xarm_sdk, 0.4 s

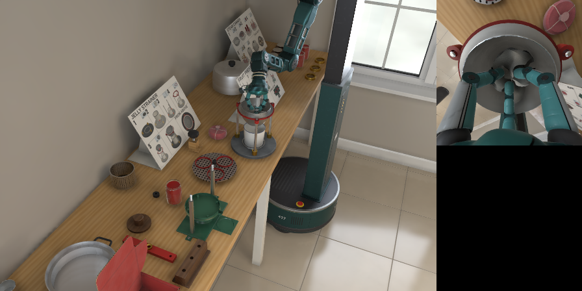R 142 460 1019, 1 6 -100, 44 -90 -5, 21, tips 0 -19 152, 16 9 152, -16 9 152. Base. Camera -516 2085 2144, 37 -70 -61, -88 -47 0
arm.set_servo_cartesian([142.3, 459.7, 1018.6, -177.2, -2.0, 26.2])
arm.set_gripper_position(120)
arm.move_thumb(0.0, -19.4, 152.2)
arm.move_index(16.0, 9.2, 151.7)
arm.move_middle(-15.9, 9.2, 152.0)
base.move(0.0, 0.0, 0.0)

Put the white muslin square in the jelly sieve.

arm.set_servo_cartesian([142.2, 459.7, 1045.8, -177.2, -2.0, 26.2])
arm.set_gripper_position(133)
arm.move_thumb(0.0, -19.4, 151.9)
arm.move_index(17.5, 10.1, 152.2)
arm.move_middle(-17.3, 9.9, 152.5)
